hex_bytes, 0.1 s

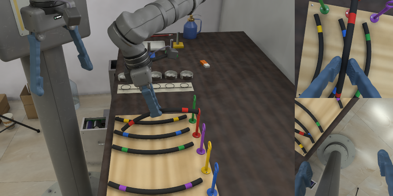R -196 296 539, 0 100 0, -61 0 -79, 124. L 15 471 643, 27 96 1, 3 1 -100, 11. Camera 1384, -1 55 83, 100 2 0

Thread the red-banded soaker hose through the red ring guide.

80080080080080080000082580081D7F88097FEFFF
